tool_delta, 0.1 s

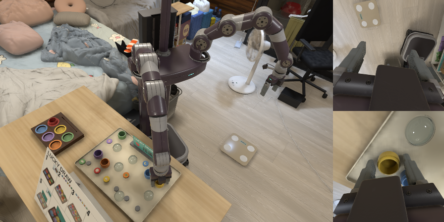R 32 996 461, 0 100 0, -98 0 -21, 63. L 686 831 990, 0 100 0, -88 0 -48, 94. Base. Camera 1023, 5 73 69, 100 -7 0

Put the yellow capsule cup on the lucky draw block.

R500500500500500500451 L500500500500500500500
